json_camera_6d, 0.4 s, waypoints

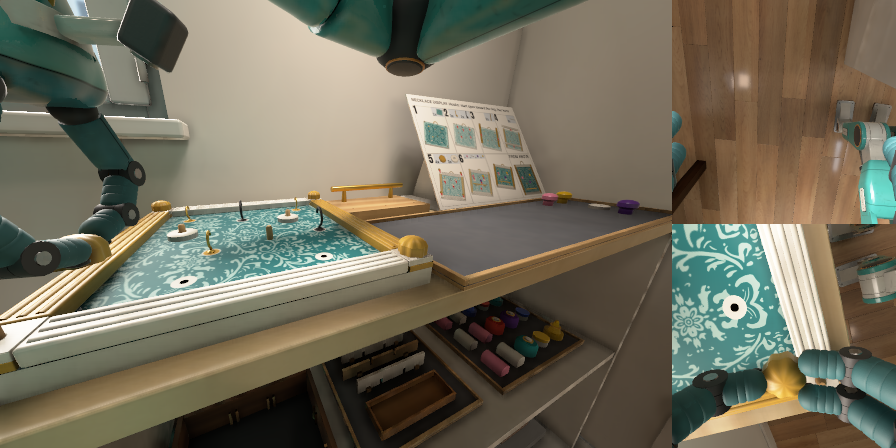R -159 20 138, 1 95 30, 17 30 -94, 17, tips 0 -19 129, 12 16 130, -12 16 131. L -457 -23 -36, -6 97 25, 91 -5 41, 126, tips 0 75 145, 12 -74 147, -12 -74 147. Base. Head -23 17. Camera 922, 0 -96 -29
{"right": {"position": [-0.159, 0.020, 0.138], "rotation": [0.985, -0.058, 0.161, 0.171, 0.296, -0.940], "gripper": 0.017, "thumb": [0.000, -0.019, 0.129], "index": [0.012, 0.016, 0.130], "middle": [-0.012, 0.016, 0.131]}, "left": {"position": [-0.457, -0.023, -0.036], "rotation": [-0.410, -0.254, 0.876, 0.910, -0.046, 0.413], "gripper": 0.126, "thumb": [0.000, 0.075, 0.145], "index": [0.012, -0.074, 0.147], "middle": [-0.012, -0.074, 0.147]}, "base": [0.000, 0.000, 0.000], "head": [-0.399, 0.299]}

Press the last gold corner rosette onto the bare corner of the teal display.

{"right": {"position": [-0.173, 0.022, 0.129], "rotation": [0.986, -0.051, 0.158, 0.166, 0.297, -0.940], "gripper": 0.003, "thumb": [0.000, -0.008, 0.124], "index": [0.012, 0.007, 0.125], "middle": [-0.012, 0.007, 0.126]}, "left": {"position": [-0.457, -0.023, -0.037], "rotation": [-0.411, -0.255, 0.876, 0.910, -0.048, 0.413], "gripper": 0.126, "thumb": [0.000, 0.075, 0.146], "index": [0.012, -0.074, 0.147], "middle": [-0.012, -0.074, 0.147]}, "base": [0.000, 0.000, 0.001], "head": [-0.396, 0.300]}
